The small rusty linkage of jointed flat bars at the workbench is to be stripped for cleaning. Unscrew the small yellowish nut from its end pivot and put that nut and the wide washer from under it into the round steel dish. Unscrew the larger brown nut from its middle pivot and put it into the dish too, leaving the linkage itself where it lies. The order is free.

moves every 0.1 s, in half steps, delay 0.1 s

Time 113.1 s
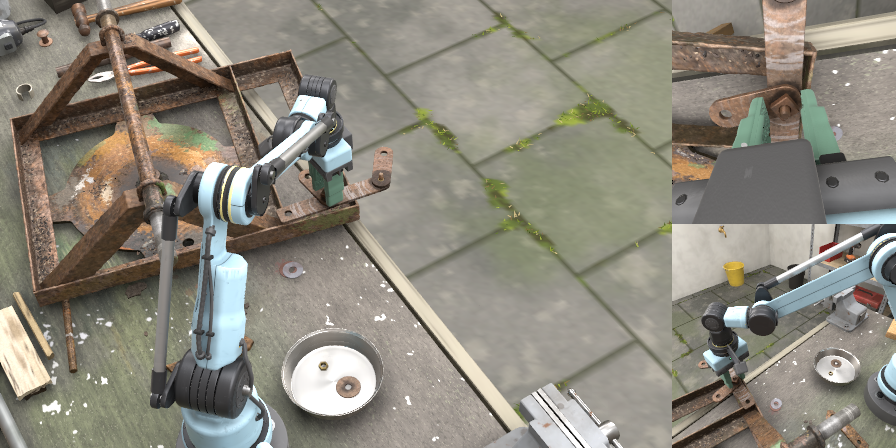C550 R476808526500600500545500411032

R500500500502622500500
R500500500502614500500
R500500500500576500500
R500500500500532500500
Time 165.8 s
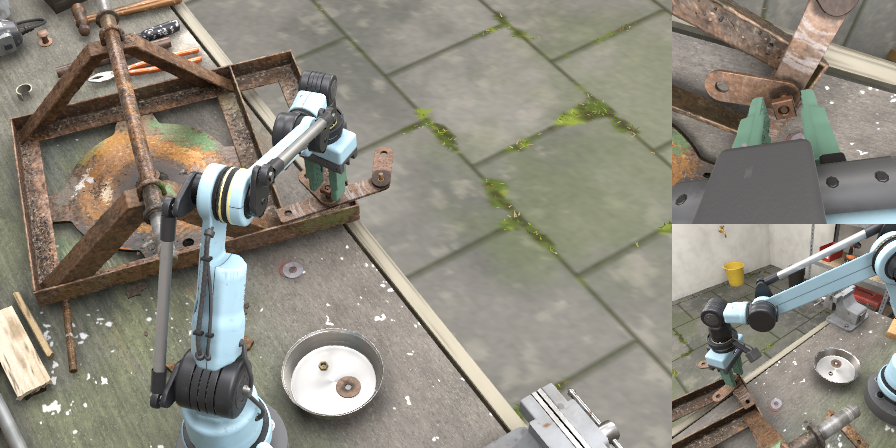C550 R476806525500600500578500437032

R500500500500622500500
R500500500500624500500
R500500500500622500500
R500500500500622500500
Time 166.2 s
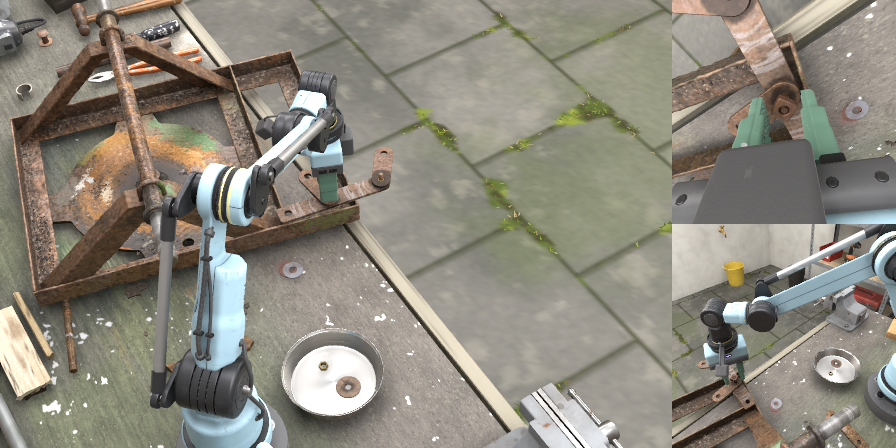C550 R476806525500600500504500400032

R500500500500598500500
R500500500500554500500
hold
hold
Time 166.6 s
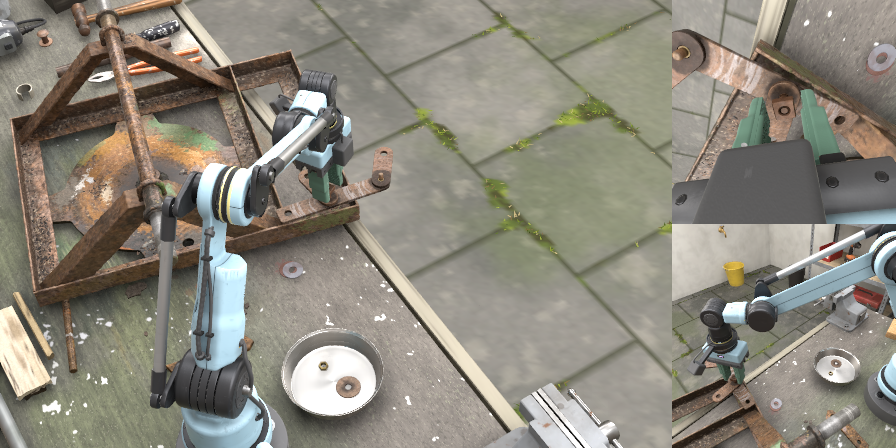C550 R476806525500600500451500413032

hold
R500500500500500500468
hold
hold
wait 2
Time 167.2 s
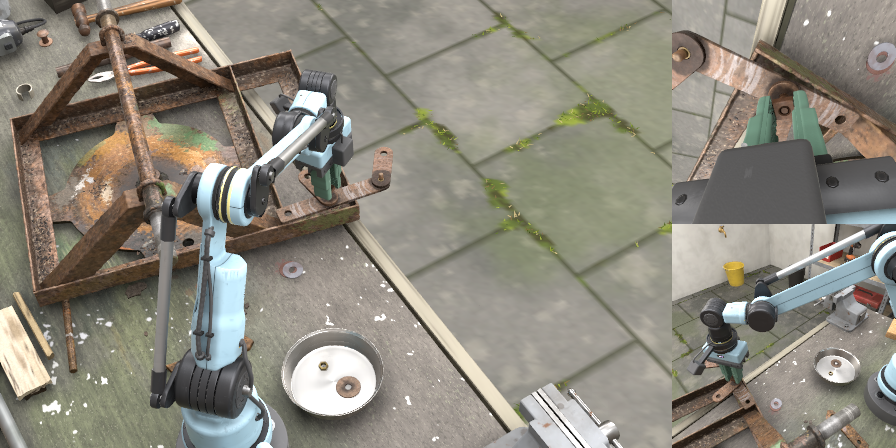C550 R476806525500600500450500413018

hold
R500500500500474500500
R500500500500428500500
R500500500500392500500
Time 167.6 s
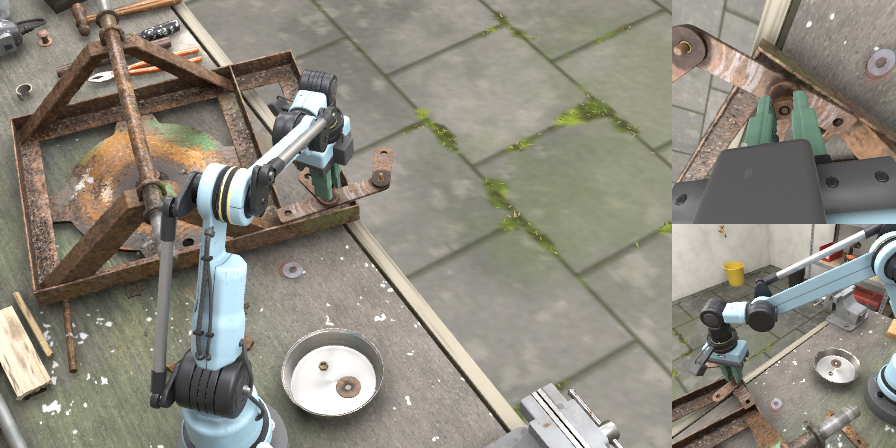C550 R476806525500600500461500408018

R500500500500378500500
R500500500500378500500
R500500500500378500500
R500500500500378500500
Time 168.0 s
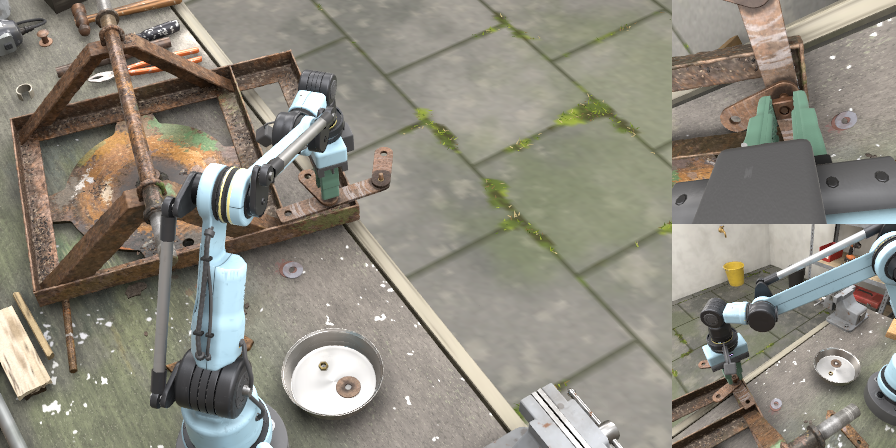C550 R476806526500600500542500409018

R500500500500376500500
R500502500500376500500
R500502500500378500500
R500500500498378500500
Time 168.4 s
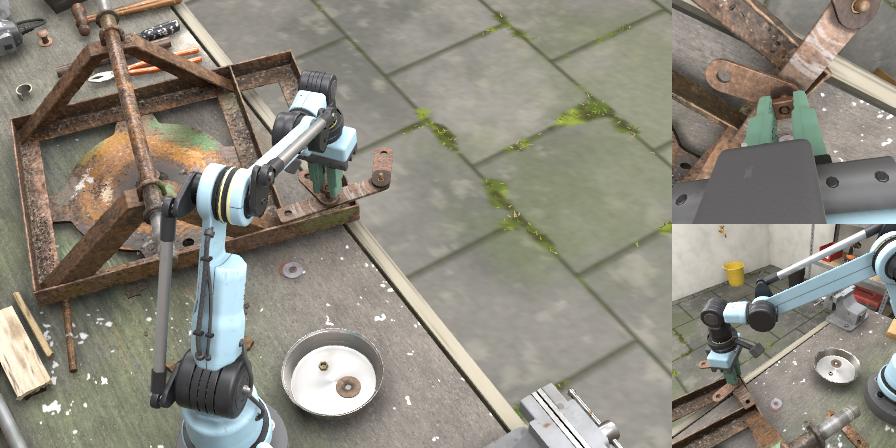C550 R476806526500600500596500472018

R500500500498376500500
R500500500500376500500
R500500500500376500500
R500500500500378500500
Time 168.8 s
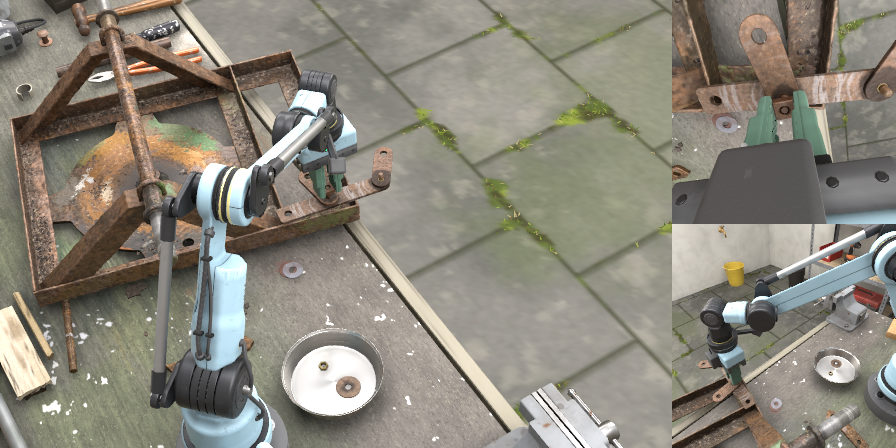C550 R476806526500600500584500555018

R500500500500378500500
R500500500500378500500
R500500500500376500500
R500500500500376500500
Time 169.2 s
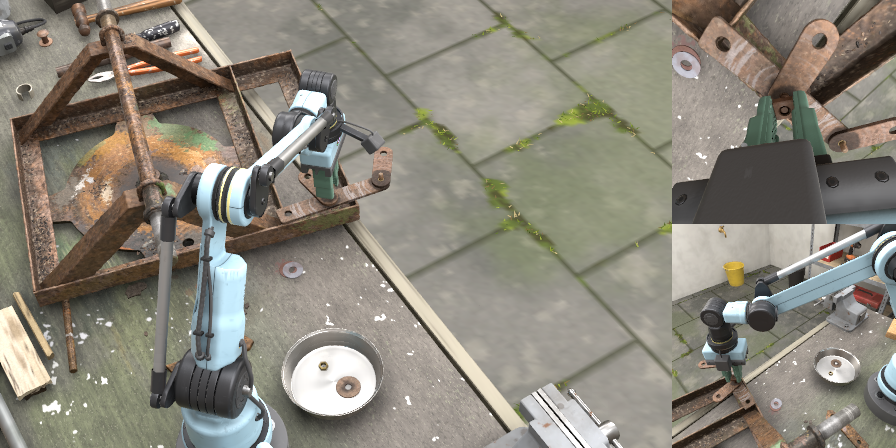C550 R476806525500600500514500599018

R500500500500376500500
R500500500500376500500
R500500500500378500500
R500500500500402500500
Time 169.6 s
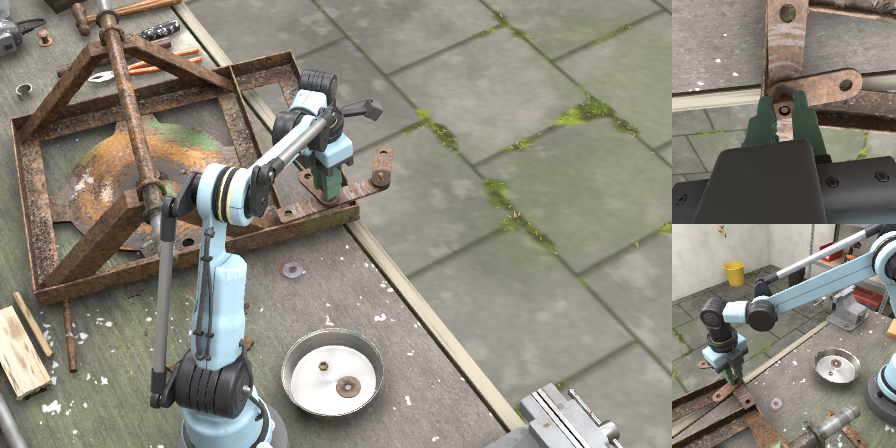C550 R476806525500600500434500575018

R500502502500448500500
R500502502500484500500
hold
hold
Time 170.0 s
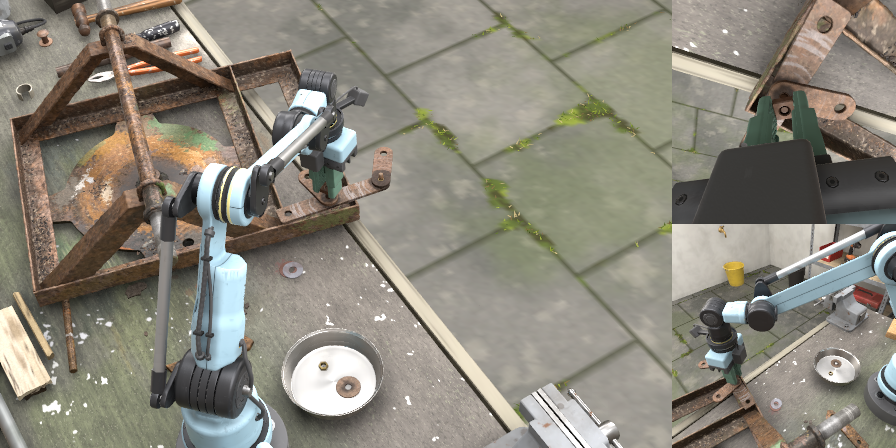C550 R476806525500600499413500549018

R500502500502500500514
hold
R500502502500502500500
hold
hold
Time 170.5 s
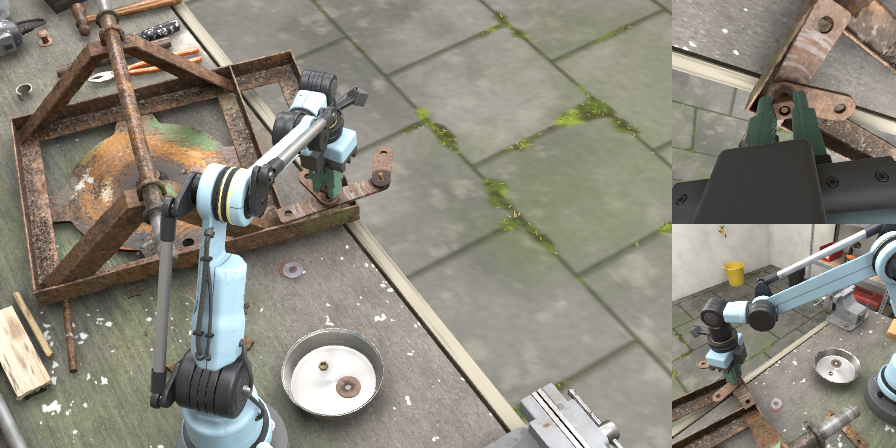C550 R476806526500600500413500549023

hold
R500500500500508500500
R500498500500548500500
R500498500500592500500
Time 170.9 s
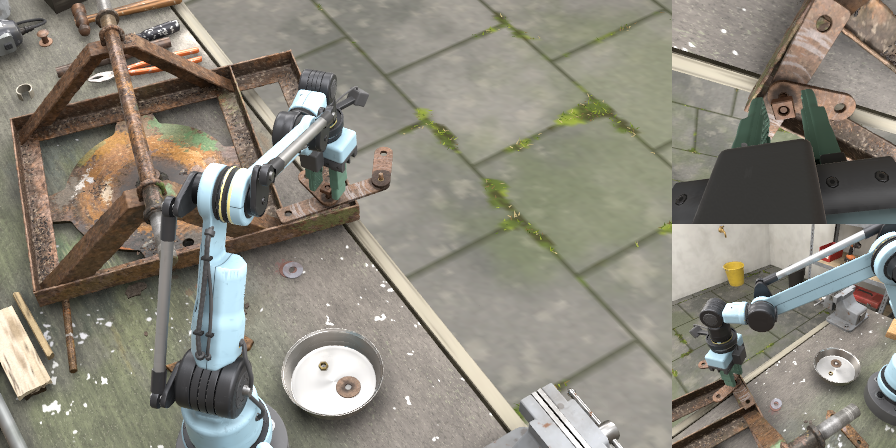C550 R476806526500600500414500551032

R500500498500618500500
R500500500500622500500
R500500500500624500500
R500500500500624500500
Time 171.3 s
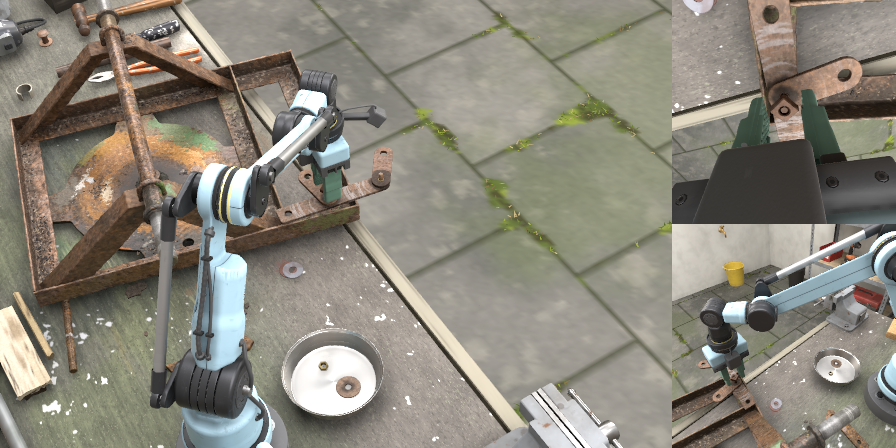C550 R476806526500600500468500595032

R500500500500624500500
R500500500500622500500
R500500500500624500500
R500500500500624500500
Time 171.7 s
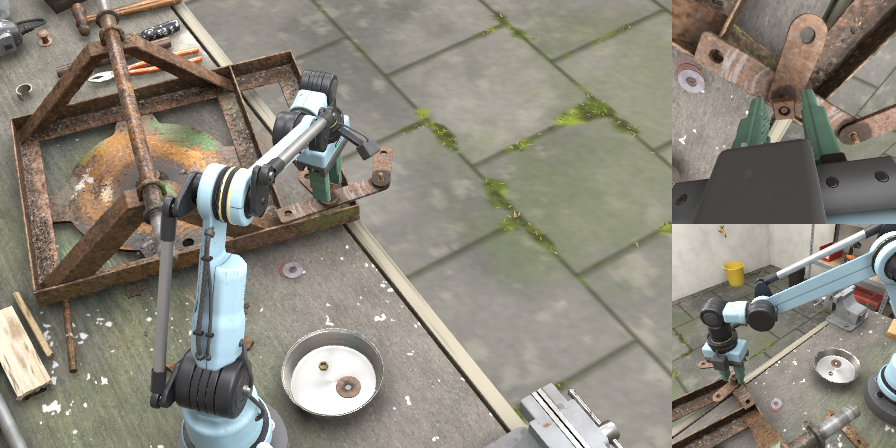C550 R476806526500600500551500586032

R500500500500622500500
R500500500500622500500
R500500500500622500500
R500500500500622500500
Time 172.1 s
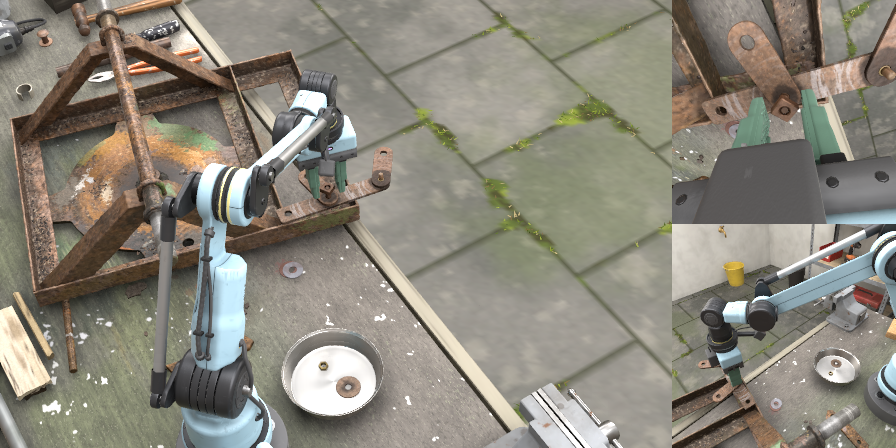C550 R476806526500600500598500518032

R500500500500624500500
R500500500500624500500
R500498500500622500500
R500498500500624500500
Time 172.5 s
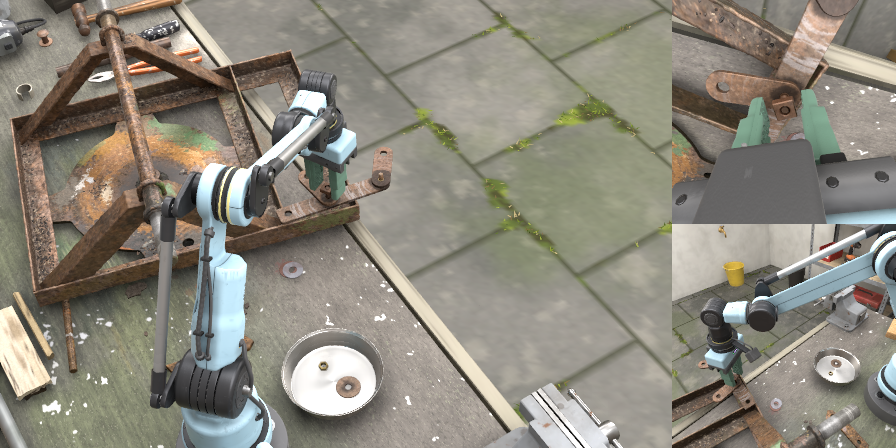C550 R476806526500600500578500437032

R500500500500624500500
R500500500500624500500
R500500500500622500500
R500500500500614500500
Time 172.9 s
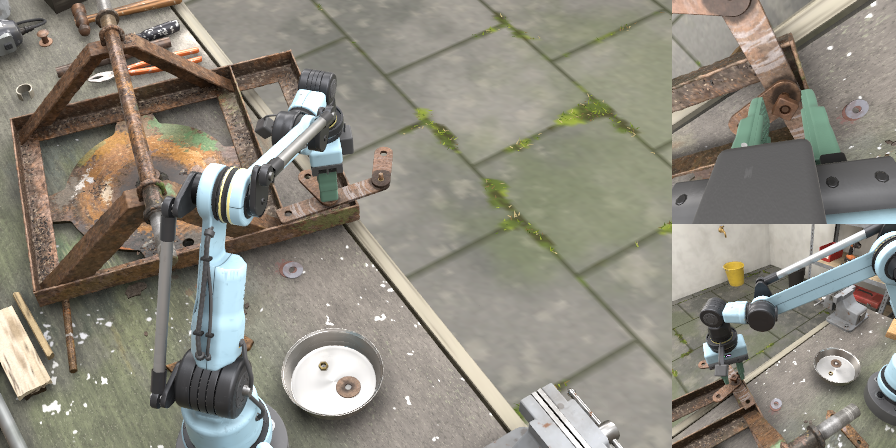C550 R476806526500600500503500400032

R500500500500576500500
hold
hold
hold
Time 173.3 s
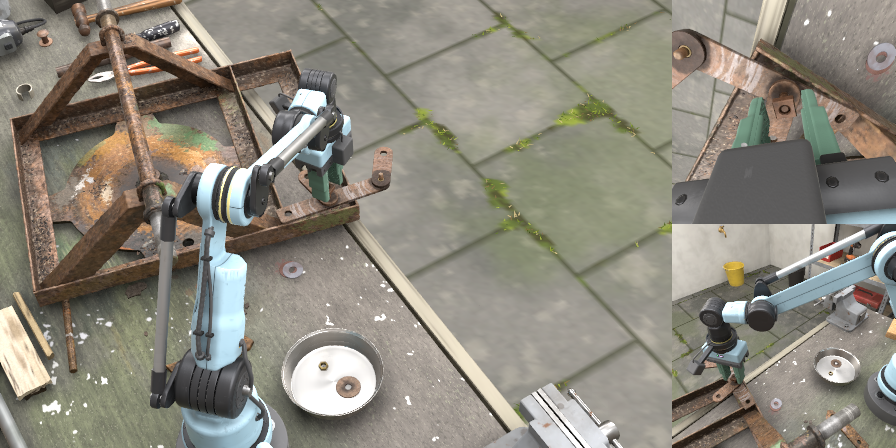C550 R476806526500600499451500413032

R500500500502500500468
hold
R500500500500500500500
hold
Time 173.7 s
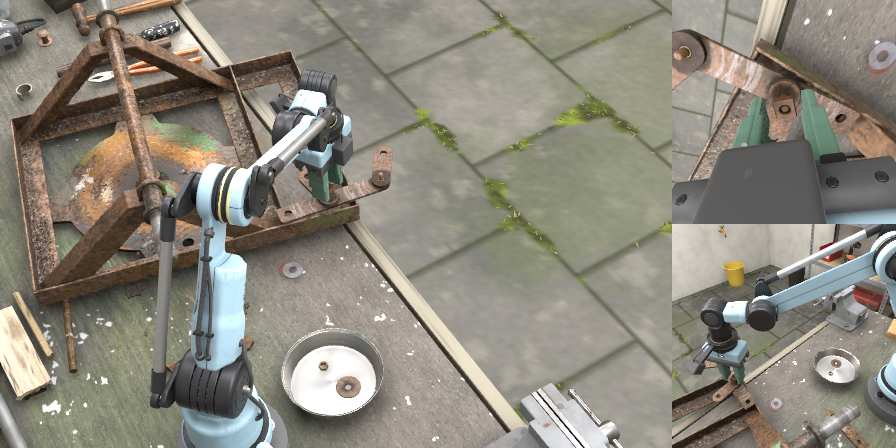C550 R476806526500600500451500413025

hold
hold
R500500500500492500500
R500502500500452500500
R500502500500408500500
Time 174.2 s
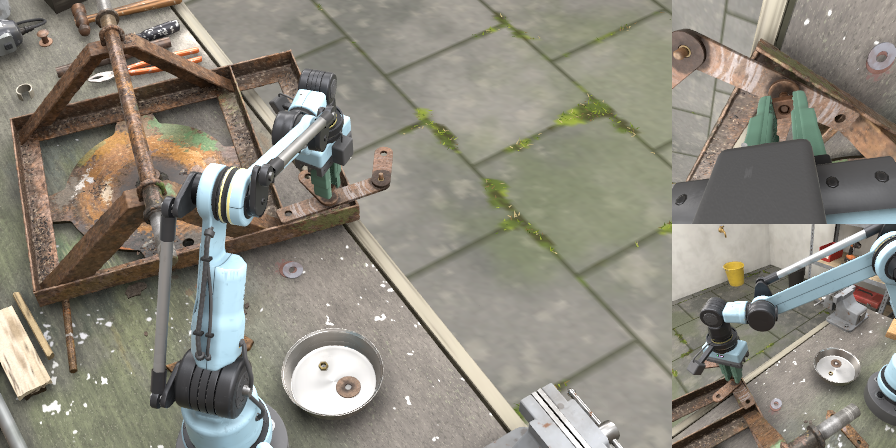C550 R476806526500600500452500412018

R500502500500384500500
R500502500500378500500
R500502500500376500500
R500502500500376500500
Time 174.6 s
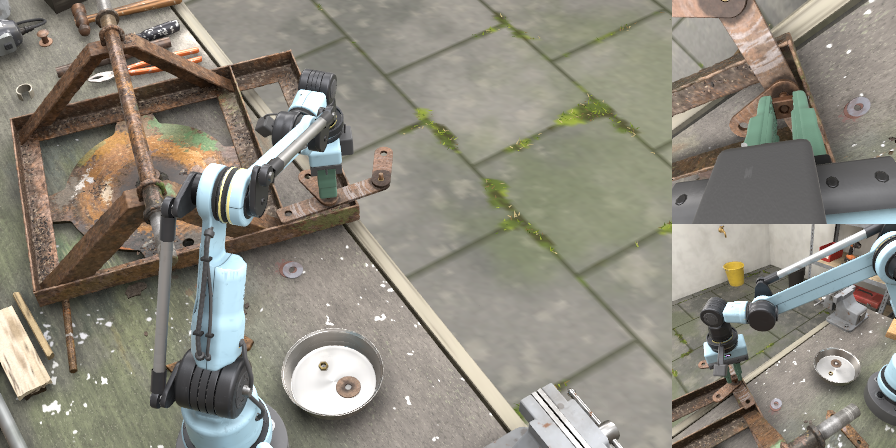C550 R476806525500600500521500402018

R500502500500376500500
R500502500500376500500
R500502500500376500500
R500502502500376500500
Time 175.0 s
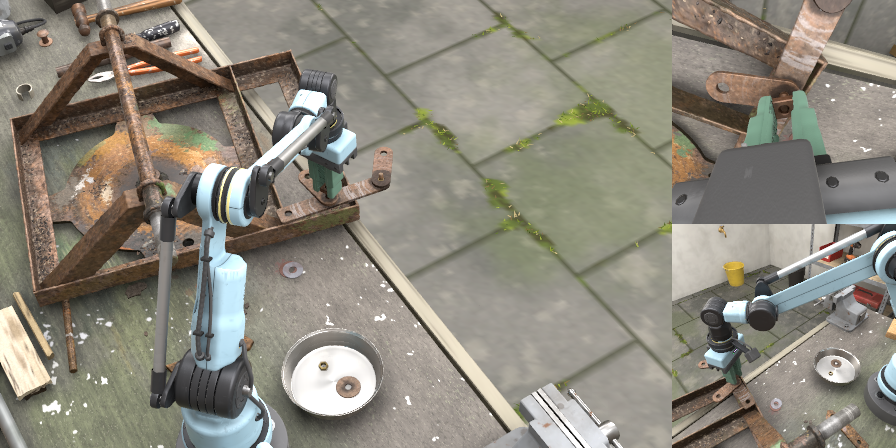C550 R476806525500600500588500452018

R500502502500376500500
R500502502500376500500
R500502502500376500500
R500502502500376500500
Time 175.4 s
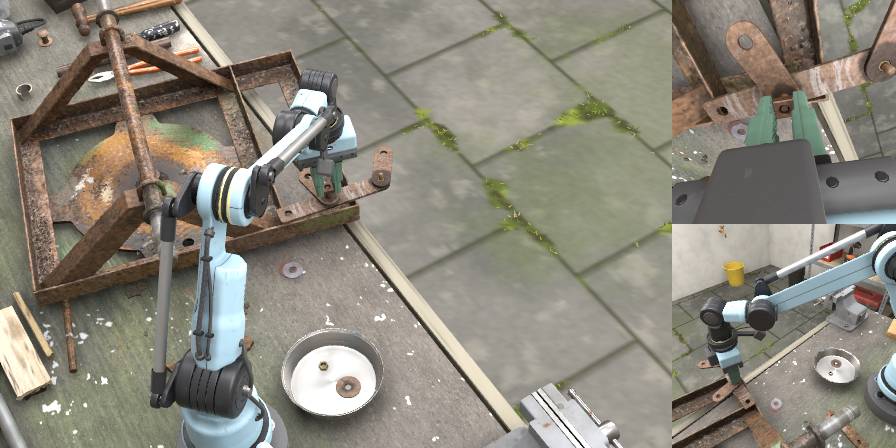C550 R476806525500600500594500535018

R500502500500376500500
R498502500502376500500
R498502500502376500500
R498502500500376500500
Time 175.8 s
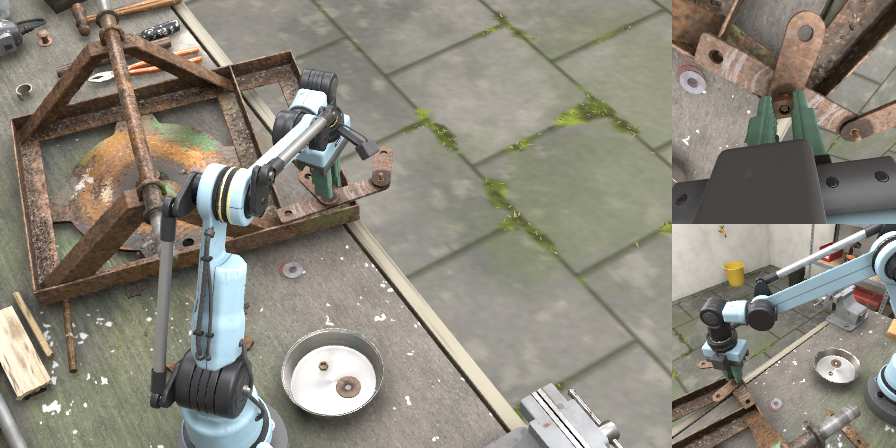C550 R476805525500600500535500594018

R498502500500376500500
R498502500500378500500
R498502500500376500500
R498502500500384500500
